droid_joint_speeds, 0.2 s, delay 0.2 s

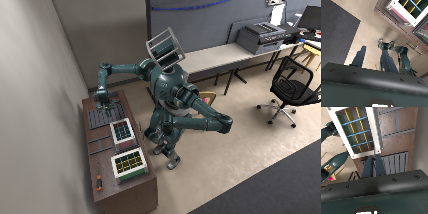R joints 99 33 -92 94 98 -93 -9, 480 -132 1041, -1 0 -100, 94 -34 -1, 8. L joints 138 75 -125 123 -74 94 -136, 349 330 1078, 0 0 -100, 0 -100 0, 44. Torso joints 419. Base. Camera 741 727 1975, -46 -52 -72, -75 67 -1

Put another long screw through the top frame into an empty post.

[-0.06, -0.77, 0.04, -0.87, -0.05, -0.03, -0.10, 1.00, 0.00, 0.00, 0.00, 0.00, 0.00, 0.00, 0.00, 0.60, 0.000, 0.000, 0.000, 0.00]
